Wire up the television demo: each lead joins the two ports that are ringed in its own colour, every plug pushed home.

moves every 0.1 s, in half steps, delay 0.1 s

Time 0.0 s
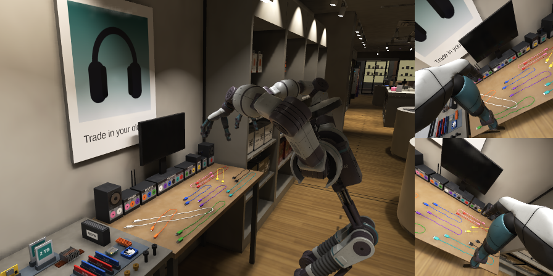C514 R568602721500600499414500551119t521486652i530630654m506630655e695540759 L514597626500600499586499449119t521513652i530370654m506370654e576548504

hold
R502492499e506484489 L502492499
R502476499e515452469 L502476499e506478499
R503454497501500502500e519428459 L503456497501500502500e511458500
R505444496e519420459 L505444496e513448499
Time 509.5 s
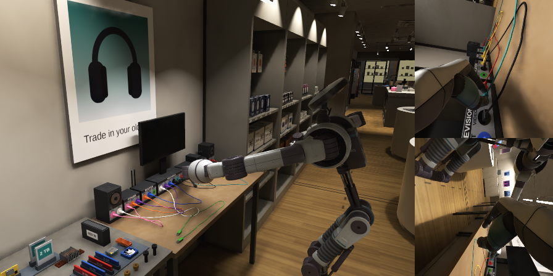C514 R646680771426566493499488401016t521533653i523584655m509554592e785600788 L456702729441564550454524415003t518459654i524428656m509444579e537631598

L496500500
L497500503t503485496i502514496
L497500503t503483495i502516495
L494500501t503481495i503518494
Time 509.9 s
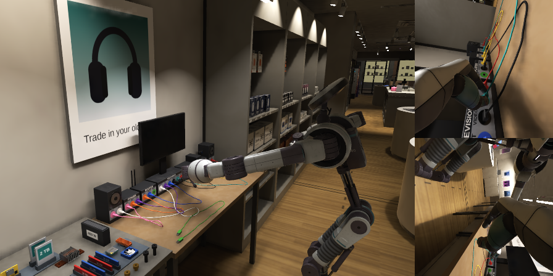C514 R647680771426566493499488401016t521533653i523584655m509554592e785600788 L456702729441564550454524415003t518459654i524428656m509444579e537631598

L494502502t503479494i503520493
L495502504t504477493i504522492
L493502505t504477492i503523491
L493500503
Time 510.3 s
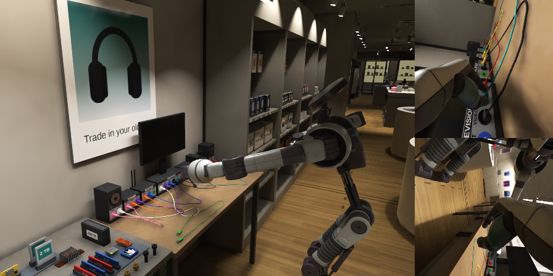C514 R647680771426566493499488401016t521533653i523584655m509554592e785600788 L456702729441564550454524415002t518459654i525428656m509444579e537631599

L498502501
hold
hold
hold
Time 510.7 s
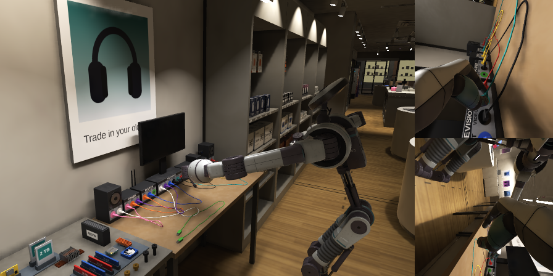C514 R647680771426566493499488401016t521533653i523584655m509554592e785600788 L456702729441564550454524415002t517459653i524429656m509444578e537631599

hold
hold
L499502503496500502500
L499502503494500502500t506472490i505527489
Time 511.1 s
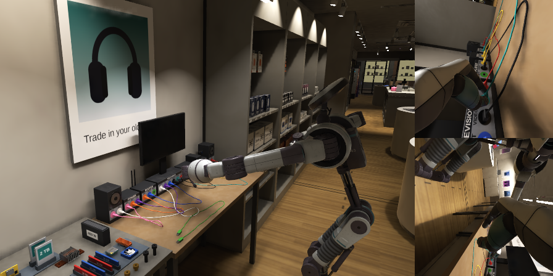C514 R647680771426566493499488401016t521533653i523584655m509554592e785600788 L456702729441564550454524415002t517459653i524429656m509444578e537631599

L497502503493500503500t506470489i505528488
L495504504493500503500i505529488
L493502505496500502500
L492502506502500499500
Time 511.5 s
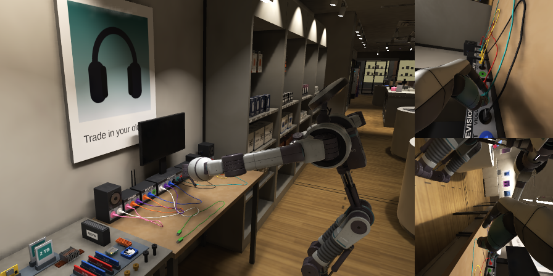C514 R647680771426566493499488401016t521533653i523584655m509554592e785600788 L455702729440565547453519414001t517458653i527429656m509444579e537628600

hold
L493504505
hold
hold
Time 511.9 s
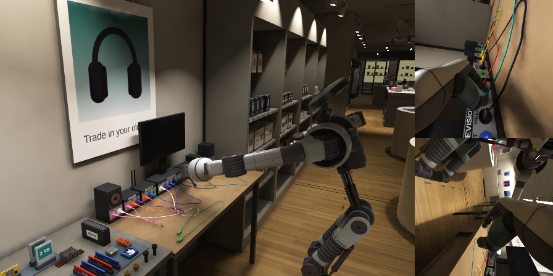C514 R647680771426566493499488401016t521533653i523584655m509554592e785600788 L455702729440565547454520414001t518458653i527429656m509444579e537628600

hold
L493504505502500499500
L493504505506500498500t507471489
L493504505509500496500
L492502506508502494500
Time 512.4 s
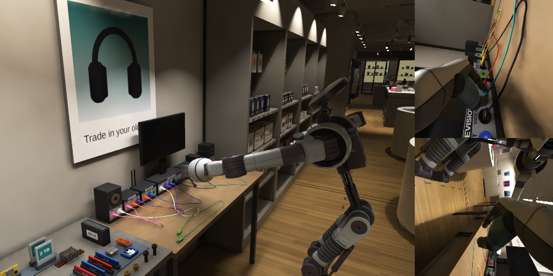C514 R647680771426566493499488401016t521533653i523584655m509554592e785600788 L455702729441564549454523414001t518458653i527429656m509444579e537631599

L492504506507502495500
L494502507506500498500
L496504506504500498500
hold
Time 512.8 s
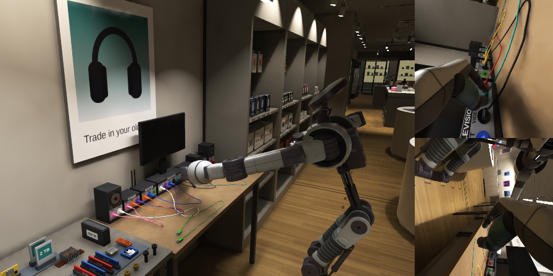C514 R647680771426566493499488401016t521533653i523584655m509554592e785600788 L455702729443563552454528416001t518458653i527429656m509444579e538634599

hold
L494504507t509465486i504534483
L491504508t509464485i504536482
L489504509
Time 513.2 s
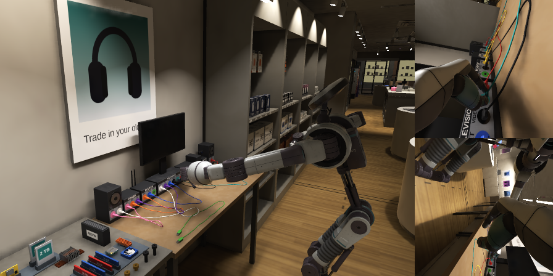C514 R647680771426566493499488401016t521533653i523584655m509554592e785600788 L455702729443563553454529416001t518458653i527429656m509444579e538634599

L484504509
L482504510i506535483
L482504510
L483504507t508464485i506536482
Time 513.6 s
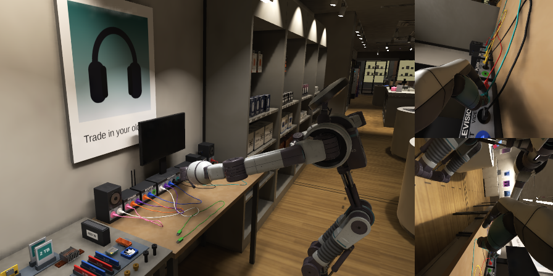C514 R647680771426566493499488401016t521533653i523584655m509554592e785600788 L454702730444564553454529416001t517458653i525429656m509444579e538634601

L482504508
L478504510
L476504510
L478504510
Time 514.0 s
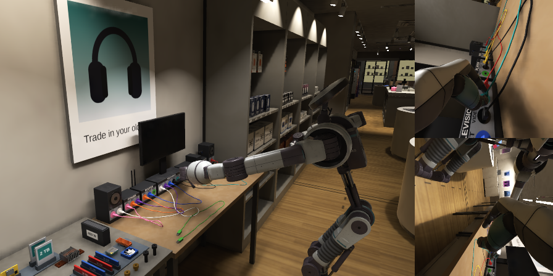C514 R647680771426566493499488401016t521533653i523584655m509554592e785600788 L454702730444564553454529416001t518458653i526429656m509444579e538634602

L482504508
L495506504
hold
hold
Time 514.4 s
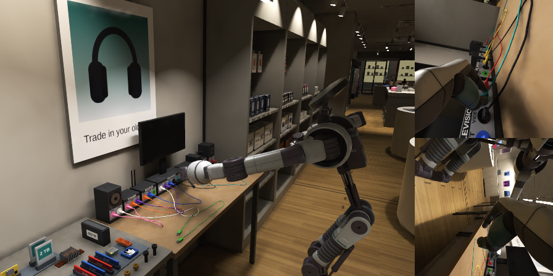C514 R647680771426566493499488401016t521533653i523584655m509554592e785600788 L454702729443564552454529416001t518458653i526429656m509444579e538634601

hold
hold
hold
L498504501
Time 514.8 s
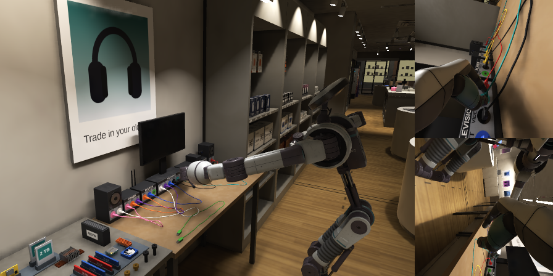C514 R647680771426566493499488401016t521533653i523584655m509554592e785600788 L454702730443563553454529416001t517458653i525429656m509444579e538634601

hold
hold
hold
L500500500
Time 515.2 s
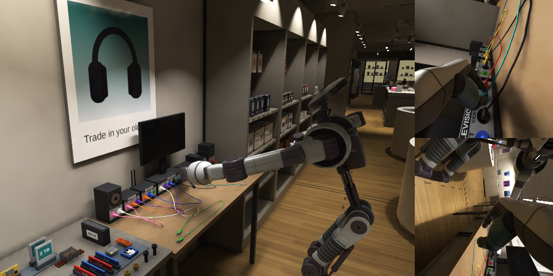C514 R647680771426566493499488401016t521533653i523584655m509554592e785600788 L454702729443563553454529416000t517457653i525429656m509444578e538634600

hold
hold
hold
hold
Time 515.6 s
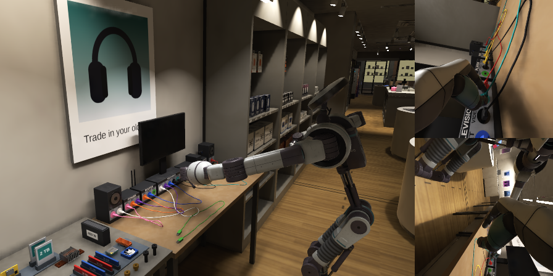C514 R646680771426566493499488401016t521533653i523584655m509554592e785600788 L454702729443563553454529416000t516457653i525429656m509444579e538634600

L496502502t504481495i502520493
L495502504t500499500i500501500
L493502505t500501500i500499500
hold
Lt500500499i500500499
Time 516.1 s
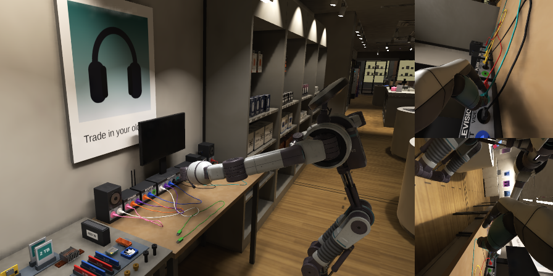C514 R647680771426566493499488401016t521533653i523584655m509554592e785600788 L454702729443563553454529416003t516459653i525427656m509444579e538634601

Lt500501500i500500499
Lt501505500i500496500m500500501
Lt503509500i499491499m500501506
Lt505513500i498488498m500502509
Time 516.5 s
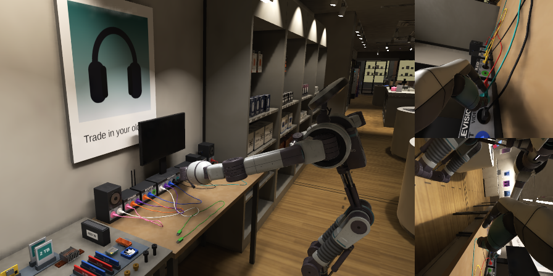C514 R647680771426566493499488401016t521533653i523584655m509554592e785600788 L454702730443563553454529416005t516460653i525425656m509444579e538634601

Lt505513500i498493499m500502509
Lt505513501i499498500m500500508
Lt505512502m500499506
Lt505512502m500500503
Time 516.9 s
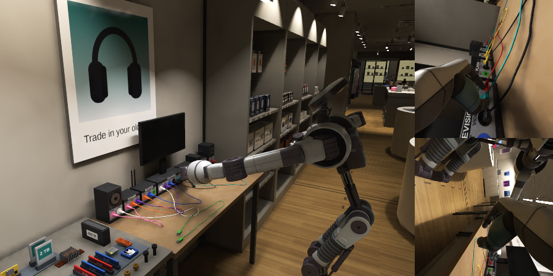C514 R647681771426566493499488401016t521533653i523584655m509554592e785600788 L454701731443563553454529416015t520466651i523416655m509446590e538634602

Lm500500502
L497498484500498500500t504512502
L504482470500494500500t504512502
L510468448499488498500
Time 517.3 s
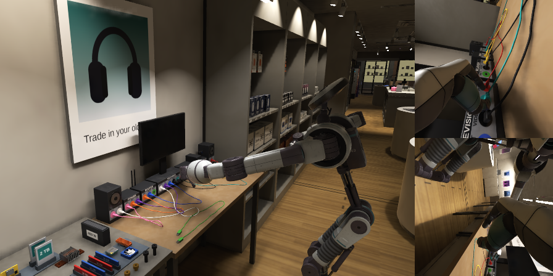C514 R647681771426566493499488401016t521533653i523584655m509554592e785600788 L454701731443563552454528416016t523468652i523416655m509446592e538633601

L513464420499482498500
L515466400497476499500t499509501
L519474392497472497500t497496500
L517478393495470498500t497490499
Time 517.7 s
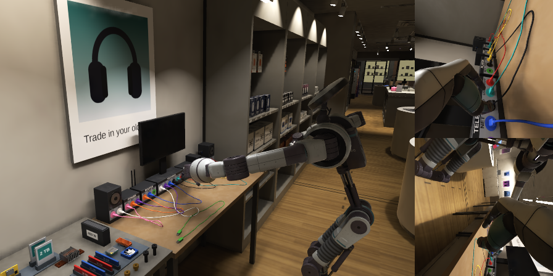C514 R646680771426566492499488401016t521533653i523584655m509554592e785601788 L457694715437564543466527410027t525478654i523416655m509446593e538625581

L514486391494470496500t497489499
L512488392496468495500
L511494389496468495500
L510496387494468496500
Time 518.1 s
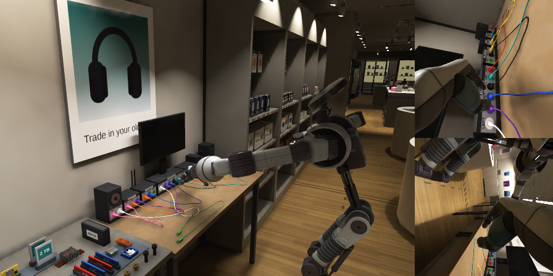C514 R646680771426566492499488401016t521533653i523584655m509554592e785600788 L460690688430567523492525403016t522468653i523416655m509446593e544611558

L508496388494468496500
L507498390496466495500
L505500391496466495500
L505498391496468495500e534478444
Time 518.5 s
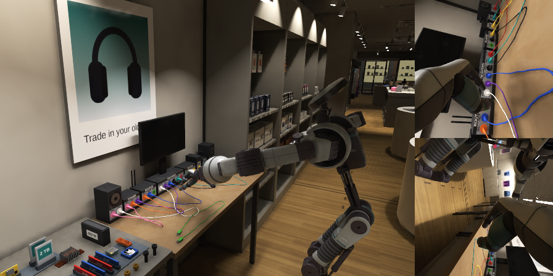C514 R646680771426566492499488401016t521533653i523584655m509554592e785600788 L462690663429570504516522404016t521468653i523416655m509446593e552606543

L504500389495468493500
L504500389495466493500
L504502389496466495500
L502500390498466494500
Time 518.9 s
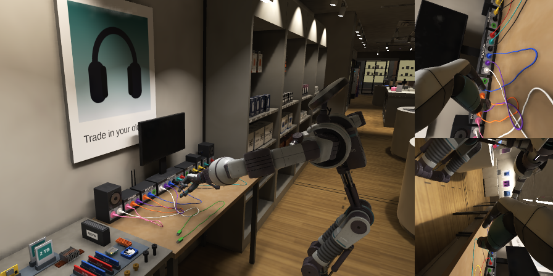C514 R646680771426566493499488401016t521533653i523584655m509554592e785600788 L464690641432572487537518409016t521468653i523416655m509446593e558603534

L502500388498466494500e540498452
L502502388498466494500e538498457
L502502388498466494500e539502459
L502504388498466494500
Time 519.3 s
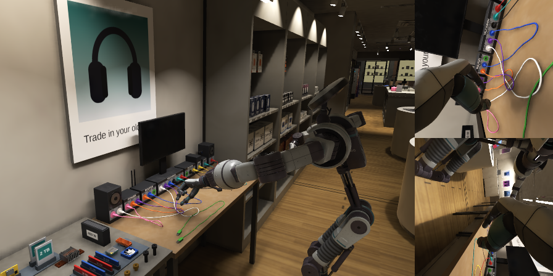C514 R646680771426566493499488401016t521533653i523584655m509554592e785600788 L466690613442575469561515422016t521468653i523416655m509446593e569604521

L502504388498466494500
L502508394499468494500
L501506408499472494500
L501508428498476496500
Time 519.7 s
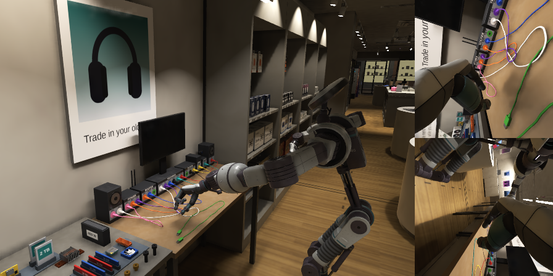C514 R646680771426566493499488401016t521533653i523584655m509554592e785600788 L467692589454577456578512439016t521468653i523416655m509446593e577606513

L500512445499482498500
L499512468499490498500
L498506486
hold
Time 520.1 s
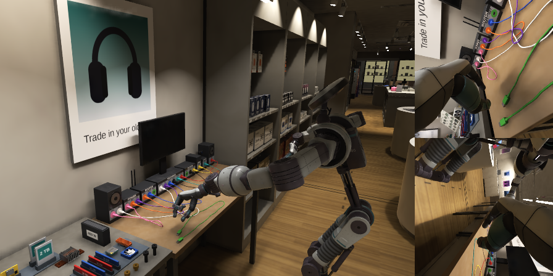C514 R646680771426566493499488401016t521533653i523584655m509554592e785600788 L468694579461578451585510448016t521468653i523416655m509446593e579606512

hold
hold
hold
L501510502497492503500i500501500
L502520504493484505500t500498500i500503500
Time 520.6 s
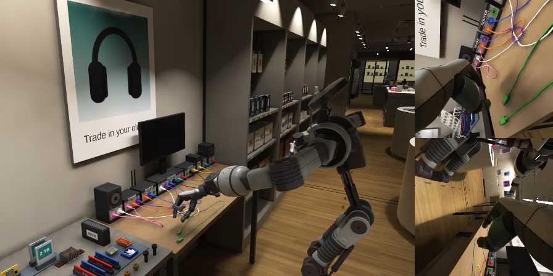C514 R646680771426566493499488401016t521533653i523584655m509554592e785600788 L468694579461578451585510448016t521468653i523416655m509446593e579606512

L502528506489480505500t501491498i501510498m500500497
L501532506487476506500t500499500i500502500m500499500
L503538507485474506500i500498500
L503540507485476506500i499494501
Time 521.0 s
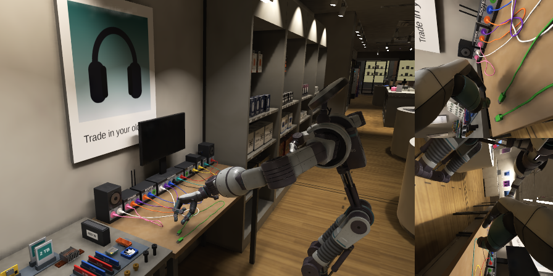C514 R646680771426567493499488401016t521533653i523584655m509554592e785600788 L468699579466573441591510459007t522462652i524423654m509446591e571607519

L502544506489482505500
L501546502494488502500
L501540502
L500532500
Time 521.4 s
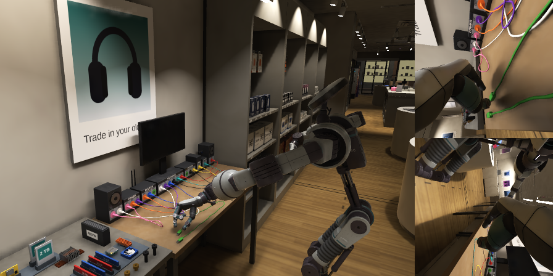C514 R646681771426567493499488401016t521533653i523584655m509554592e785600788 L469708579472566431595510472014t521466653i523417655m509445593e561610530

L502526499
L500518500
L500514500
Lt505502501
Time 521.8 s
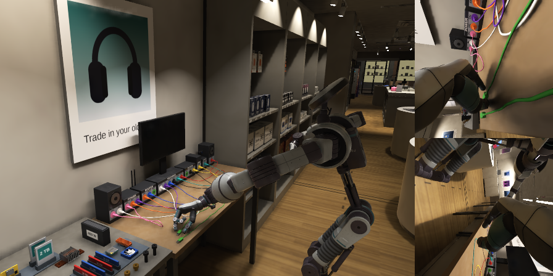C514 R647680771426566493499488401016t521533653i523584655m509554592e785600788 L469712580472566430595511472013t517465653i523417655m509445593e560611531

L498510496t507502501
Lt508503501
Lt507500501i500502500
Lt506496501i501505500
Lt505496501
